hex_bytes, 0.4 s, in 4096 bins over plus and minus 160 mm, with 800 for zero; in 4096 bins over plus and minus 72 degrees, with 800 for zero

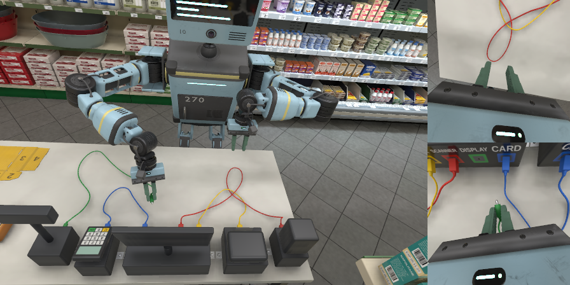R -163 730 467, 11 91 -41, -96 0 -28, 11. L 163 644 669, 1 98 -18, -100 0 -6, 34. Base. Camera 1665, 6 68 73, 100 -9 0

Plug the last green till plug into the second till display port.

9B583F8BC77280392CFF0800800800800800800B1A800800800
